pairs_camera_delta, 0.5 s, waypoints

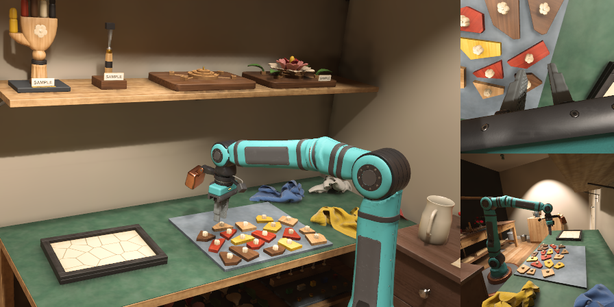R -34 212 1808, -10 95 29, -53 20 -82, 30. Camera 896, 10 -95 -30

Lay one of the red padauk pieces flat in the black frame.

position x=+33 y=+35 z=+139 rotation rx=+1.4 ry=-8.7 rz=-2.7
